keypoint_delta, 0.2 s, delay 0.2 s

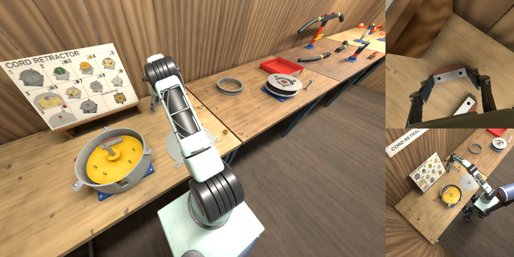R -264 589 705, -26 96 4, 13 0 99, 90. Base. Camera 1461, 0 77 64, 100 0 0

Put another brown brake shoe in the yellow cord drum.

R501476498501500513497500487 B500500500
